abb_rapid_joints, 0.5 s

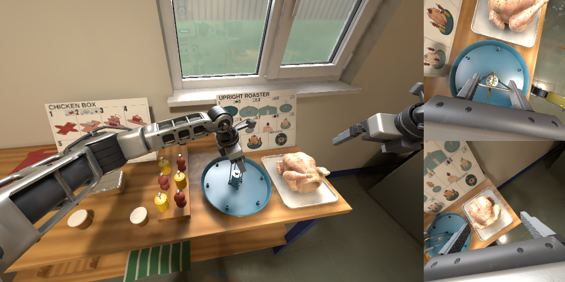R joints 45 73 -32 117 -115 87 42, 465 -371 283, 49 -7 -87, -14 -99 0, 110. L joints 68 14 -77 80 -107 71 -12, 490 -55 143, 10 -39 -92, -96 -26 0, 61. Torso joints 475. Base. Head 6 41. Camera 124 9 556, 75 8 -66, 11 -99 0
T_ROB_R: MoveAbsJ [45.5,73.1,-31.7,116.7,-114.7,86.5,41.8], vmax, fine, tool0;
T_ROB_R: g_MoveTo 110.0;
T_ROB_L: MoveAbsJ [68.0,13.8,-76.6,80.5,-107.4,70.8,-11.9], vmax, fine, tool0;
T_ROB_L: g_MoveTo 61.0;
Set_torso [475.2];
Set_base [0.0,0.0,0.0];
Set_head [6.2,41.1];

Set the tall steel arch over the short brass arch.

T_ROB_R: MoveAbsJ [45.5,73.0,-31.7,116.7,-114.7,86.6,41.8], vmax, fine, tool0;
T_ROB_L: MoveAbsJ [67.4,13.6,-77.4,79.7,-108.1,70.5,-12.3], vmax, fine, tool0;
T_ROB_L: g_MoveTo 51.2;
